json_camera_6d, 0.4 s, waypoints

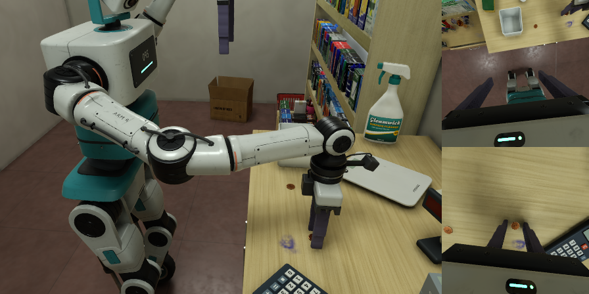R 217 201 752, 2 86 51, -13 51 -85, 43. L 17 -286 900, 2 86 51, -12 51 -85, 128. Camera 573, -2 -86 -51
{"right": {"position": [0.217, 0.201, 0.752], "rotation": [0.992, 0.050, -0.117, -0.126, 0.509, -0.852], "gripper": 0.043}, "left": {"position": [0.017, -0.286, 0.900], "rotation": [0.992, 0.046, -0.115, -0.122, 0.508, -0.852], "gripper": 0.128}}

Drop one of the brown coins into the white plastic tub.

{"right": {"position": [0.216, 0.203, 0.754], "rotation": [0.992, 0.048, -0.119, -0.127, 0.509, -0.852], "gripper": 0.003}, "left": {"position": [0.017, -0.286, 0.900], "rotation": [0.992, 0.046, -0.115, -0.122, 0.508, -0.852], "gripper": 0.128}}
